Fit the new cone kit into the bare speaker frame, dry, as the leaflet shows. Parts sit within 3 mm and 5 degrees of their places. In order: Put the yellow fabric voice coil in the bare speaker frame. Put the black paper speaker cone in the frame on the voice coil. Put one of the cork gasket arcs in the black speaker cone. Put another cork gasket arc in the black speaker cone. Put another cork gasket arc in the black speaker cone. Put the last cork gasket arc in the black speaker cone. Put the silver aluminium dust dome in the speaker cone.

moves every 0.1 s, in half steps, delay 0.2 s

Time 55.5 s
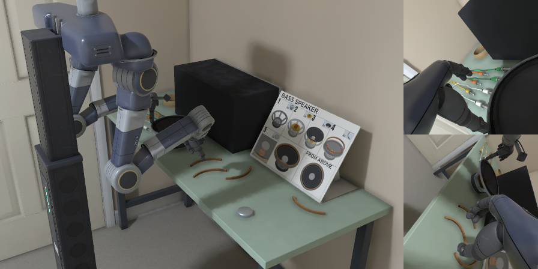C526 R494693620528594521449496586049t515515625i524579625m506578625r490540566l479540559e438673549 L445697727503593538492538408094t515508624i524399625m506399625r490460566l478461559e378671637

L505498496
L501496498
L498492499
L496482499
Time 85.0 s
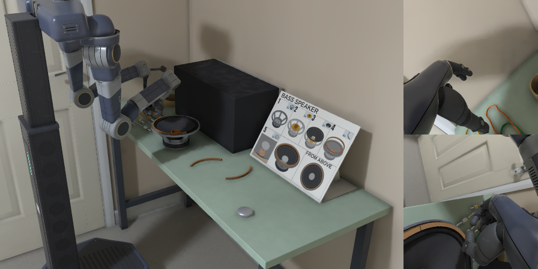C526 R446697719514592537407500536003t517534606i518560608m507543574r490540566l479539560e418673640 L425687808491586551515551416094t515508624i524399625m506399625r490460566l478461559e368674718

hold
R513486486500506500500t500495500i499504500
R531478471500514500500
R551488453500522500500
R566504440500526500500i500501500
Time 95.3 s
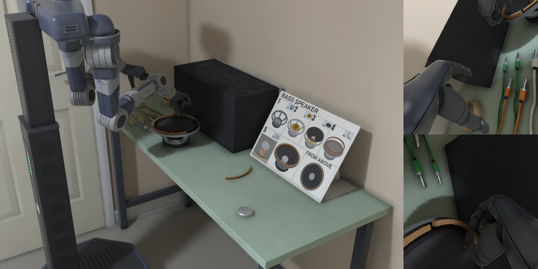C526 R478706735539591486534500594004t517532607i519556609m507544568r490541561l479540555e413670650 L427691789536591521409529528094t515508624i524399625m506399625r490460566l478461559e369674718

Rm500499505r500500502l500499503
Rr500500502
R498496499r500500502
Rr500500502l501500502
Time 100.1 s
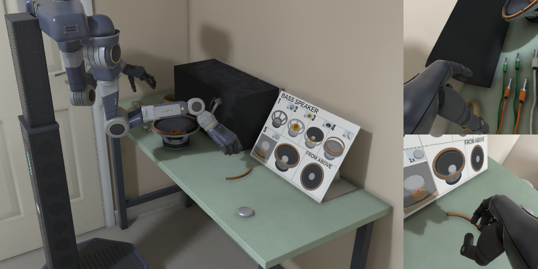C526 R531712649524594523571499430010t518530606i518564608m506543574r490540566l479539560e420671646 L427691789536591521409529528094t515508624i524399625m506399625r490460566l478461559e369674718

R534544457508530492500
R523540464506524492500
R513532473505518495500
R506516486
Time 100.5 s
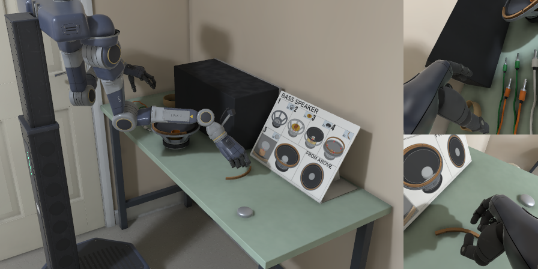C526 R538720641533592523557500418010t518530606i518564608m506543574r490540566l479539560e427669650 L427691788536591521409529528094t515508624i524399625m506399625r490460566l478461559e369674718

R500502494499502498500
R498498499
hold
hold
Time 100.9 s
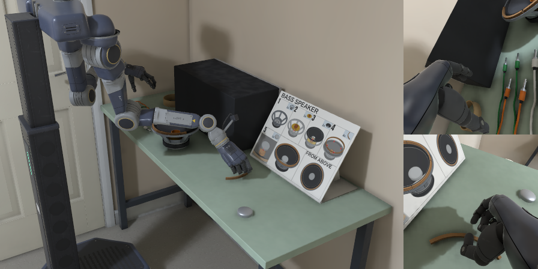C526 R539722639535591522553500415010t518530606i518564608m506543574r490540566l479539560e428669651 L427691788536591521409529528094t515508624i524399625m506399625r490460566l478461559e369674718

hold
R498500499
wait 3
R498514501
R499528502
R498528501500502500500
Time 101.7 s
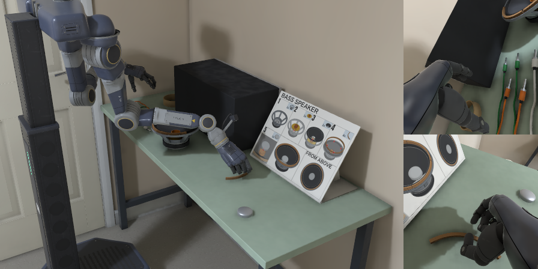C526 R539723639535591522553500415010t518530606i518564608m506543574r490540566l479539560e428669651 L427691788536591521409529528094t515508624i524399625m506399625r490460566l478461559e369674718

R499520498
R500516500
R498514501
R498508499
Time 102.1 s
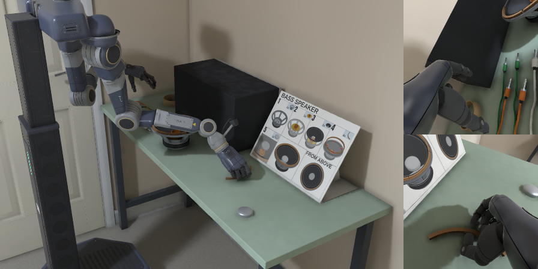C526 R539729640535591522553500415010t518530606i518564608m506543574r490540566l479539560e429668650 L427691788536591521409529528094t515508624i524399625m506399625r490460566l478461559e369674718

hold
hold
Rt500505500i500495500
hold
Ri501495500
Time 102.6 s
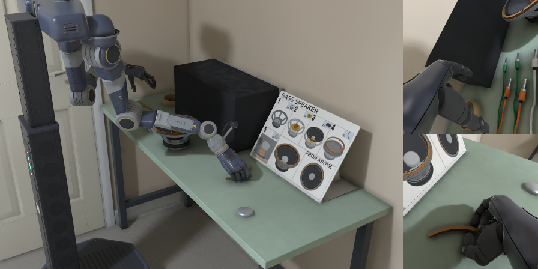C526 R539730640535591522553500415009t518530606i518564608m506543574r490540566l479539560e429668650 L427691788536591521409529528094t515508624i524399625m506399625r490460566l478461559e369674718

Ri501495500
Ri501495500
Rt500501500i500495500
Rt500502500i500495500
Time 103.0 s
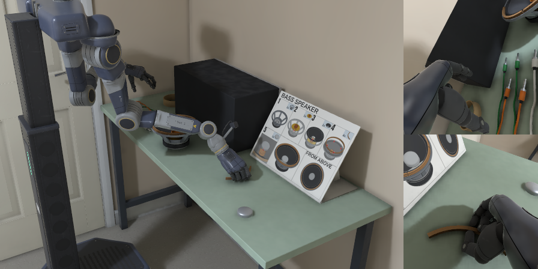C526 R539730640535591522553500415001t518535606i519558608m506543574r490540566l479539560e429668650 L427691788536591521409529528094t515508624i524399625m506399625r490460566l478461559e369674718

Rt500503500i500495499
Rt500500499i500499499
Rt500502498i500498498m500501498r500500498l500500498
Rm500500497r500500497
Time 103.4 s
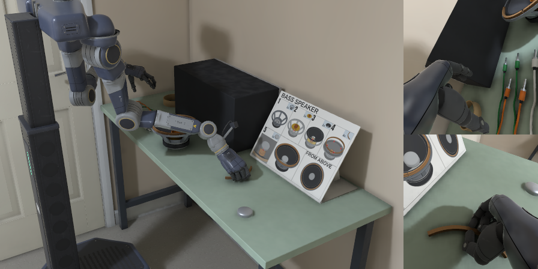C526 R539730640535591522553500415000t518536607i519554608m506543574r490540566l479539560e429668650 L427691788536591521409529528094t515508624i524399625m506399625r490460566l478461559e369674718

Rt500502499m500500497l500500497
Rm500500497r500500497
Rm500500497l500501498
Rr499501498
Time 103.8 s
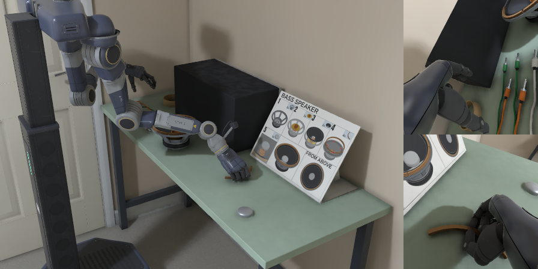C526 R539730640535591522553500415000t517536605i519554608m506543569r491540562l479539556e429668650 L427691788536591521409529528094t515508624i524399625m506399625r490460566l478461559e369674718

hold
R499494498
R499488498
R498484499
R484480502500496500500
R461476511500492500500
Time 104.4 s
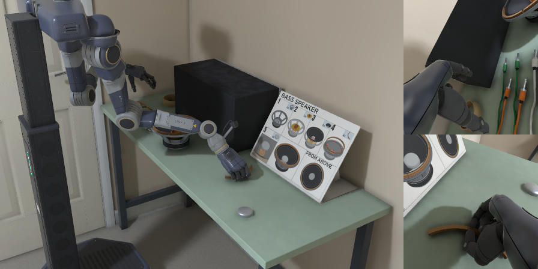C526 R539729640535591522553500415000t517536605i519554608m506543568r490541561l478540555e429669650 L427691788536591521409529528094t515508624i524399625m506399625r490460566l478461559e369674718

R439472519500488500500
R422468526500482500500
R412464528501480502500
R409460530501478502500
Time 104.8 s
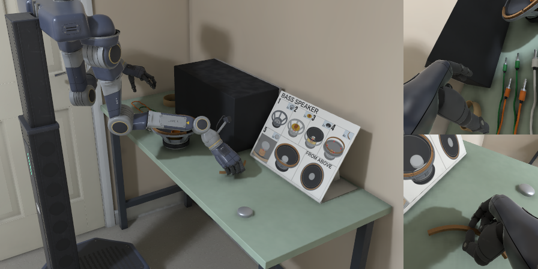C526 R529723643534591524559499419000t517536605i519554608m506543568r490541561l478540555e415673638 L427691789536591521409529528094t515508624i524399625m506399625r490460566l478461559e369674718

R410458533501478502500
R409458540499478502500i500497499m500501499l500500499
R417458552499476502500t500502500r500500499e516480415
R433454566499474502500m500501499e516490467
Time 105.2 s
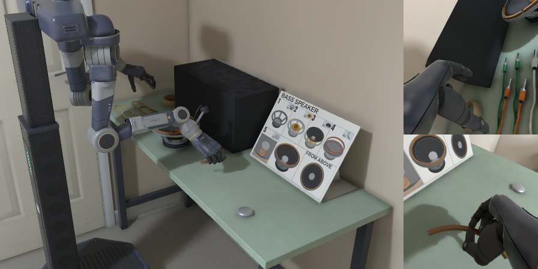C526 R509714651529591528571499430000t517536605i519554608m506543568r490541561l478540555e412673605 L427691788536591521409529528094t515508624i524399625m506399625r490460566l478461559e369674718

R456452581499474504500t501503499m500500499l501500499e508506523
R480454593501476502500r500501499
R496456599500478500500
R505456598498478501500
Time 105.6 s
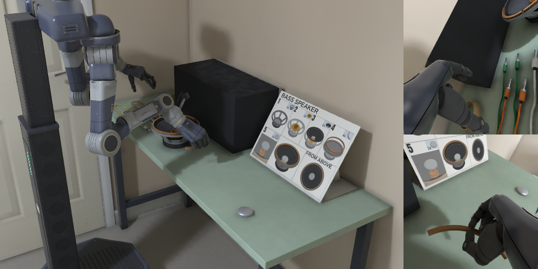C526 R497704667522592532583500444000t518536606i519554608m506544567r490541560l478540554e414673607 L427691788536591522409529528094t515508624i524399625m506399625r490460566l478461559e369674718

R505462598498478501500t500502500m500500501r500500501
R502472597500478500500l500500501
R495494587500480500500t500502499
R488524568500484500500
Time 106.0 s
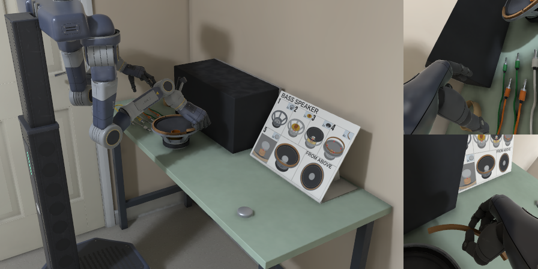C526 R497696689515593534591500459000t518536606i519554608m506544567r490542560l479540554e411674632 L427691789536591521409529528094t515508624i524399625m506399625r490460566l478461559e369674718

R484540546500488500500
R484538525500492500500
R489524511
R494510502502498499500
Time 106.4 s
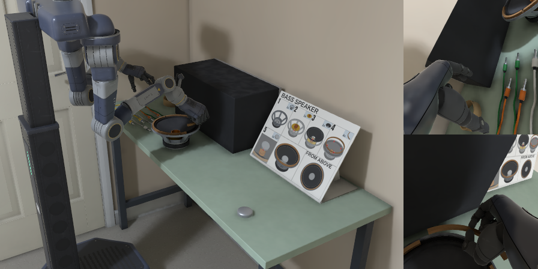C526 R495701703511593535595500470000t518536606i519554608m506544568r490542560l478540555e411673637 L427691789536591521409529528094t515508624i524399625m506399625r490460566l478461559e369674718

hold
R499498498
hold
R501502498
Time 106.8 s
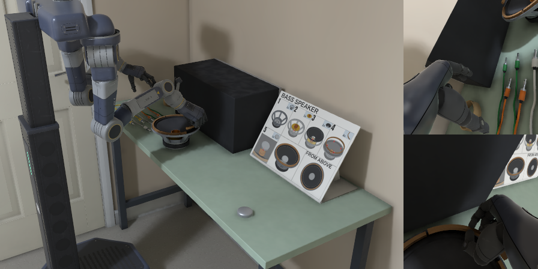C526 R494703704511593536596500471000t518536606i519554608m506544568r490542560l478540555e411674636 L427691789536591521409529528094t515508624i524399625m506399625r490460566l478461559e369674718

R502510499
R501512502502498499500
R500510500
R499508498
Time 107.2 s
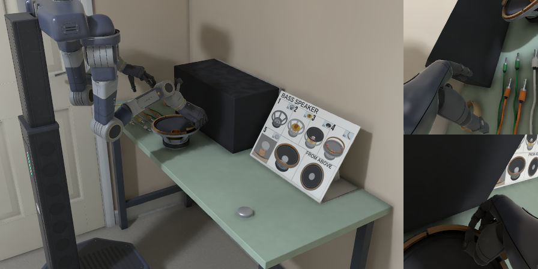C526 R494705705511593536596500472000t518536606i519554608m506544568r490542560l478540555e411674636 L427691789536591521409529528094t515508624i524399625m506399625r490460566l478461559e369674718

hold
R500500500
hold
R500498500
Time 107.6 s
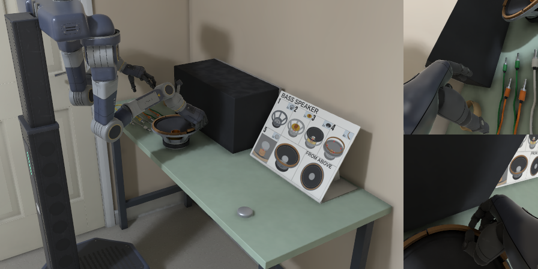C526 R494706705511593536596500472000t518536606i519554608m506544568r490542560l478540555e411674635 L427691789536591521409529528094t515508624i524399625m506399625r490460566l478461559e369674718

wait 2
R498500499
hold
Rt500501500i500499500
R499498498t500499500i500501500
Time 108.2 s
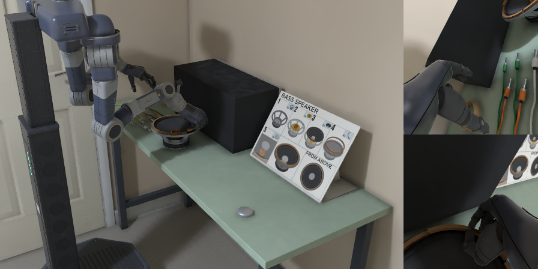C526 R494706706511593536596500472000t518536606i519554608m506544568r490542560l478540555e411674636 L427691789536591521409529528094t515508624i524399625m506399625r490460566l478461559e369674718

Rt500498500i500502500
Rt500497500i500503500
hold
Rt500499500i499504500m500500502r500500501l500500501
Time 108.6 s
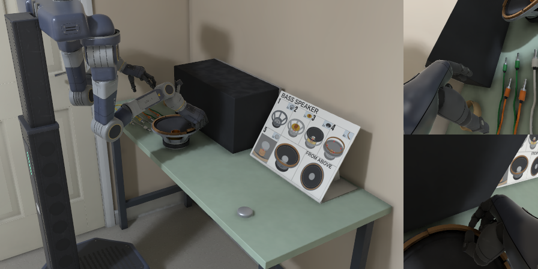C526 R494706706511593536596500472002t518534606i519556608m506544568r490542560l478540555e411674636 L427691789536591521409529528094t515508624i524399625m506399625r490460566l478461559e369674718

Rt500501500m500499503r500499503l500500502
Rm500499504r500498503
R498498499m500499503r500499503l500500502
Rm500500502r500500502
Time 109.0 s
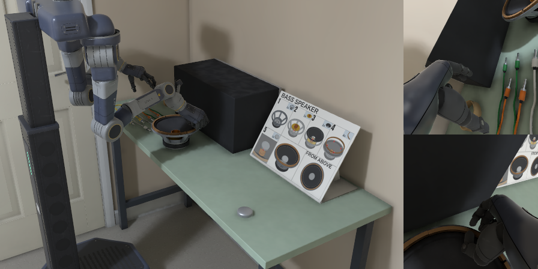C526 R494706706511593536596500472003t518534606i518560608m506543571r490540563l478540557e411674636 L427691789536591521409529528094t515508624i524399625m506399625r490460566l478461559e369674718

Rm500500502r500500502l500500501
R499496498m500501502r500500502l501500501
R499494498
R499492498
R499486498l500499501
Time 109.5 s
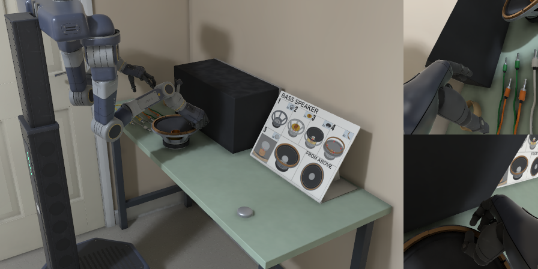C526 R494705706511593536596500472003t518534606i518560608m506543574r490540566l479540558e411673636 L427691789536591521409529528094t515508624i524399625m506399625r490460566l478461559e369674718

R499478498
R499468498
R499462496
R498474499
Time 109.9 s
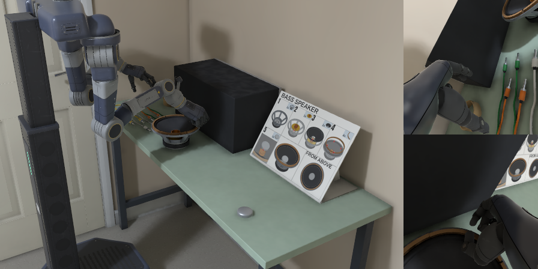C526 R494701706511593536596500472003t518534606i518560608m506544574r490540566l478539559e411673637 L427691789536591521409529528094t515508624i524399625m506399625r490460566l478461559e369674718

hold
R499500498
hold
hold
hold
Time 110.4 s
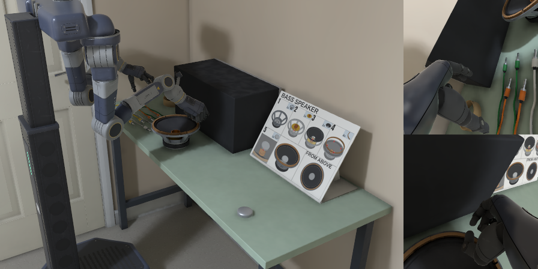C526 R494698706511593536596500472003t518534606i518560608m506544574r490540566l478539559e411673638 L427691789536591521409529528094t515508624i524399625m506399625r490460566l478461559e369674718

Rt500499502i500501502
Rt500493509i498510510
Rt500480517i496527517
Rt498462515i497536513
Rt499465508i500532504
Rt498476500i501518498
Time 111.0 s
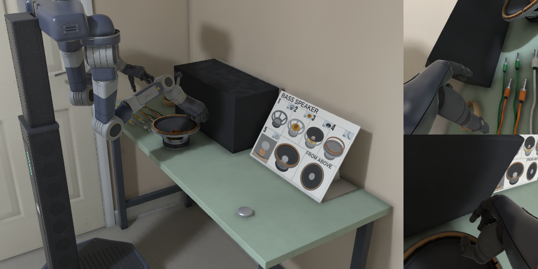C526 R494698706511593536596500472038t518513623i514588626m506544574r490540566l478539559e411673638 L427691789536591521409529528094t515508624i524399625m506399625r490460566l478461559e369674718

Rt499489498
hold
hold
R507486473t499505501i500498500
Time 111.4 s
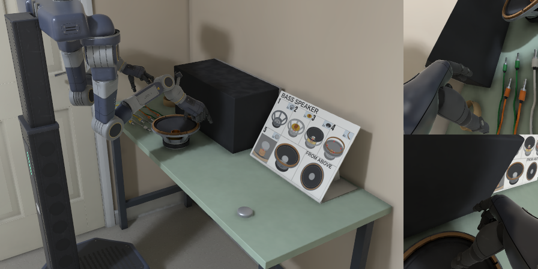C526 R494698706511593536596500472072t516488623i515605624m506544574r490540566l478539559e411673638 L427691789536591521409529528094t515508624i524399625m506399625r490460566l478461559e369674718

R515476448498500501500t499512502i500490502
R522486423494498502500t500513501i500488501
R527502410492498502500t500512500i500486501
R529510403492498500500t500501500i500497500
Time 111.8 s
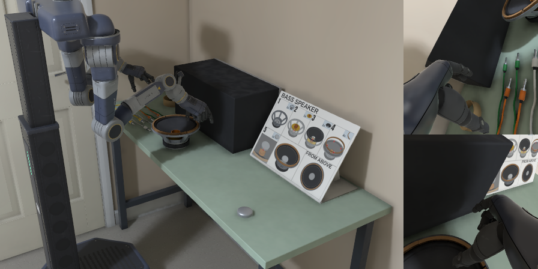C526 R497695696510593534596500473057t515498625i515596625m506544574r490540566l478539559e412674634 L427691789536591521409529528094t515508624i524399625m506399625r490460566l478461559e369674718

R530512400492498500500t500505500i500493500m500500497r500500497l501500498
R530512400490498503500t500502500i500499500m499500500r500500499l501500500
R530512400490498503500t500508500i500494500m500500499r500500499l500500499
R530514400492496502500t500501500i500499500m500500502r500500502l500500501
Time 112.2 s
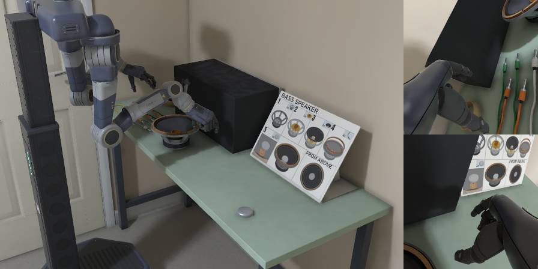C526 R504698674508596528597499474047t515505625i515588625m506544573r490540565l479539558e412675624 L427691788536591521409529528094t515508624i524399625m506399625r490460566l478461559e369674718

R530512400492496502500t500501500i500496500m500500501r500500501
R528512401490498501500t500499500i500501500m500500501
R529512403490498501500
R528514401490498503500e510500545
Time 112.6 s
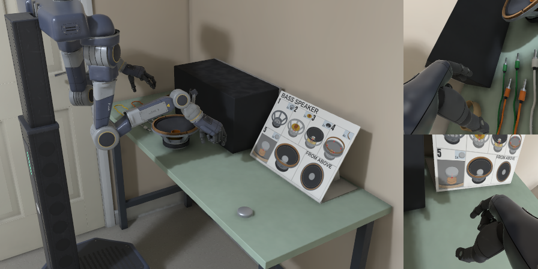C526 R511701651506597522597499477043t515507625i515585625m506544574r490540566l479539559e411675622 L427691788536591521409529528094t515508624i524399625m506399625r490460566l478461559e369674718

R531512402492498502500i500501500
R529512403490498501500
R530512400490498501500
R529512403490496501500
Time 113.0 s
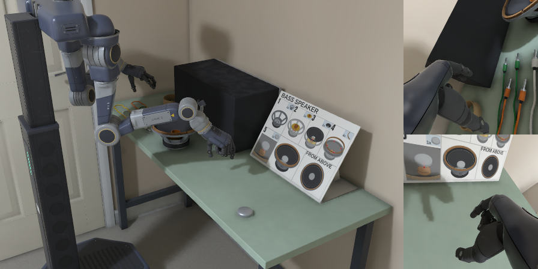C526 R518704629504599516598500478044t515507625i515587626m506544574r490540566l479539559e416674634 L427691788536591521409529528094t515508624i524399625m506399625r490460566l478461559e369674718

R528512401490496501500
R528512399490498503500
R530512400490498503500
R530514400490498501500
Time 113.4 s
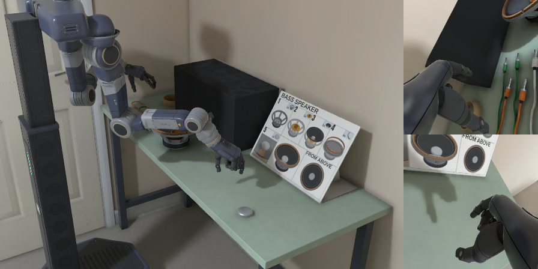C526 R525707607502600509598500481044t515507625i515587626m506544574r490540566l479539559e432670642 L427691788536591521409529528094t515508624i524399625m506399625r490460566l478461559e369674718

R527514403490498501500e574476482
R523520413490498501500e564478476
R519526428492498500500e548482470
R512530447e532488472
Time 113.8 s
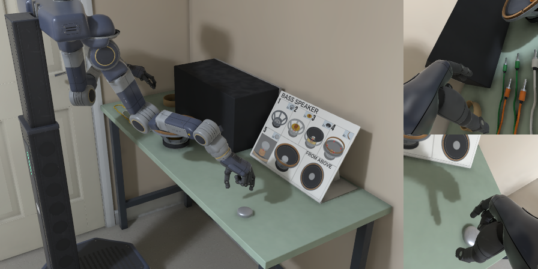C526 R532711586500600503598500483044t515507625i515587626m506544574r490540566l479539559e449665638 L427691788536591521409529528094t515508624i524399625m506399625r490460566l478461559e369674718

R509526464496500499500e519492480
R503514482
hold
hold
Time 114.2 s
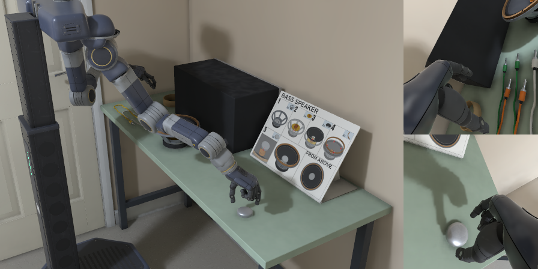C526 R534716577500600500599500483044t515507625i515587626m506544574r490540566l479539559e455663634 L427691788536591522409529528094t515508624i524399625m506399625r490460566l478461559e369674718

hold
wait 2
R498500501
hold
hold
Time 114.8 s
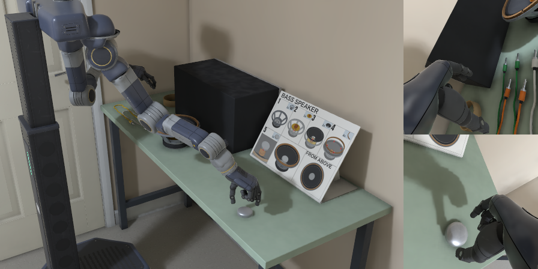C526 R534716577500600500599500483044t515507625i515587626m506544574r490540566l479539559e454663634 L427691788536591521409529528094t515508624i524399625m506399625r490460566l478461559e369674718

R498498501
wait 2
R498514501
R499530502502500499500
R499532502
R498526501
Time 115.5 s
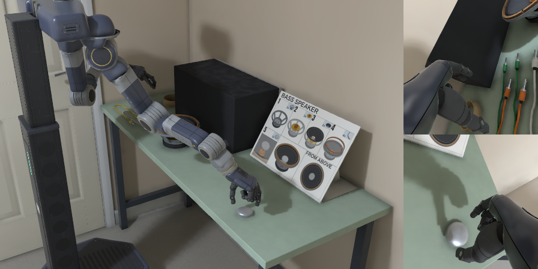C526 R534719578500600500599500483044t515507625i515587626m506544574r490540566l479539559e454663633 L427691788536591521409529528094t515508624i524399625m506399625r490460566l478461559e369674718

R498522501
R500518500
R498510501
hold
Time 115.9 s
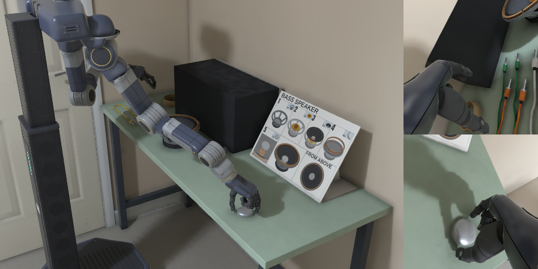C526 R534725578500600501599500483044t515507625i515587626m506544574r490540566l479539559e454664632 L427691788536591521409529528094t515508624i524399625m506399625r490460566l478461559e369674718

R498500499
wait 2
R498502501t499499499
Rt500502500i500496500
R498502499t500504500i500495500
Rt500505500
Ri500495500
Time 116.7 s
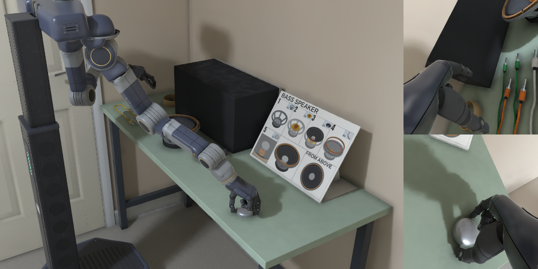C526 R535726578501600500599500483043t515507624i515585625m506544574r490540566l479539559e453664632 L427691788536591521409529528094t515508624i524399625m506399625r490460566l478461559e369674718

Ri500495500
Rt500504500
Rt500504500i500495500
Rt500504500i500495500
Rt500504500i500495500
Rt500504500i500495500
Rt500504500i500495500
Rt500504500i500495500
Rt500502500i501497500
Rt500507499i501492499m500500497r500501498l500500498
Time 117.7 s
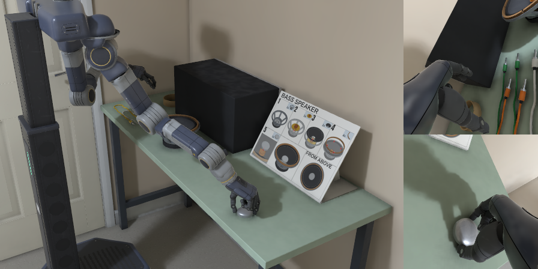C526 R535726578501600500599499483033t515514624i515579626m506544573r490540565l479539559e454664632 L427691788536591521409529528094t515508624i524399625m506399625r490460566l478461559e369674718

Rr500500497
Rt500508499i501492499m500500497r500500497l501500497
Ri501492499m500500497r500500497
Rm500500497r500500497l501501498
Rm500500497r500500497l500500498
R498502501
R498500501m500500497r500501498l500501498
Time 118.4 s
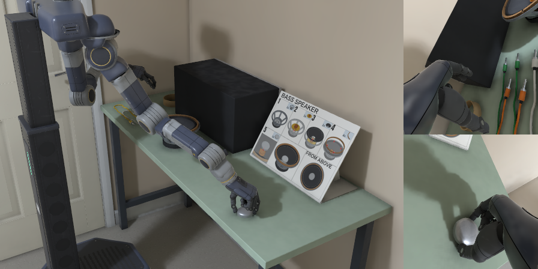C526 R535726578501600500599499483032t515514624i515578625m506544568r490540561l479540555e454664632 L427691788536591521409529528094t515508624i524399625m506399625r490460566l478461559e369674718

R498498501
R498496501
R498490501t501507500m500501499r499501498l500501499
R498484501
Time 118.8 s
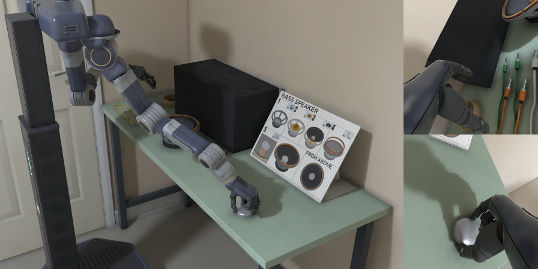C526 R535726578500600500599500483032t515514624i515578625m506544565r490541559l479541553e453664632 L427691788536591521409529528094t515508624i524399625m506399625r490460566l478461559e369674718

R497478503
R488468518500496500500
R479460537500492500500
R472450556500490500500e461514532
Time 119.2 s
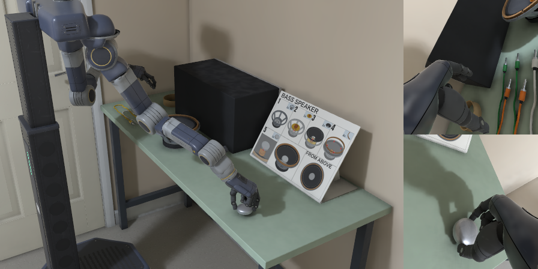C526 R534721580500600500599500484033t515514625i515578625m506545565r490542557l478542552e452665634 L427691788536591522409529528094t515508624i524399625m506399625r490460566l478461559e369674718

R467444567500488500500
R461446575500486500500
R458454580501486502500
R458464587502484501500
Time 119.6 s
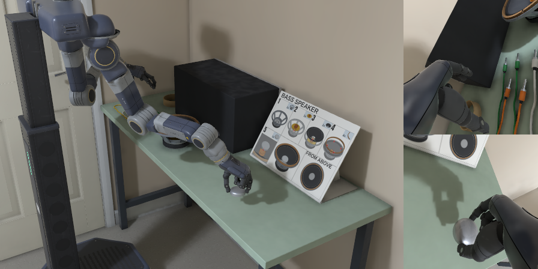C526 R527709594501600499600499493033t515514625i515578625m506545565r490542557l478542552e440669640 L427691788536591522409529528094t515508624i524399625m506399625r490460566l478461559e369674718

R456472589502482501500
R452482590502482501500
R453488592502482499500
R453490592500482500500
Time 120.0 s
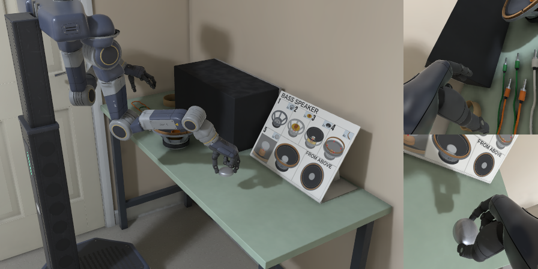C526 R517703614500600500600500506033t515514625i515578625m506545565r490542557l478542552e422673636 L427691788536591521409529528094t515508624i524399625m506399625r490460566l478461559e369674718

R453490592501482502500
R455490591502482501500
R455490591502482501500
R455490591501482502500
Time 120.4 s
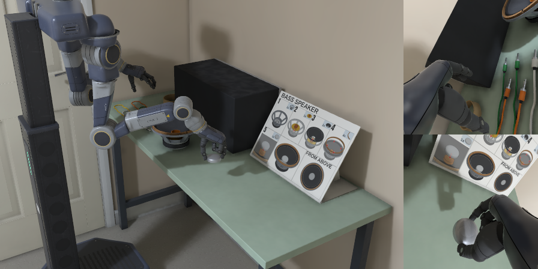C526 R507700635500600500598500520033t515514625i515578625m506545565r490542557l478542552e409674621 L427691788536591521409529528094t515508624i524399625m506399625r490460566l478461559e369674718

R453490592500482500500
R453488592502482499500
R455488591502482499500
R455488591500482500500
